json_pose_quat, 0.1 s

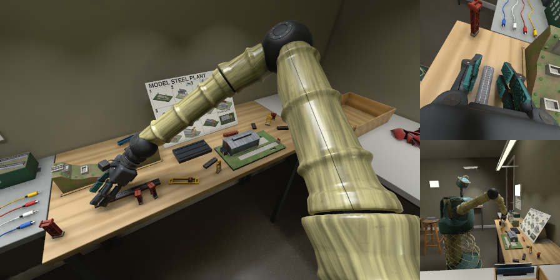R 629 161 41, -7 76 -65, 100 9 0, 43. Base. Head -22 38. Camera 130 -33 573, 73 -30 -61, -38 -93 0
{"arm": {"position": [0.629, 0.161, 0.041], "rotation": [0.312, -0.611, -0.671, -0.282], "gripper": 0.043}, "base": [0.000, 0.000, 0.000], "head": [-0.385, 0.657]}

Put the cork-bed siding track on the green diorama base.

{"arm": {"position": [0.629, 0.161, 0.036]}}
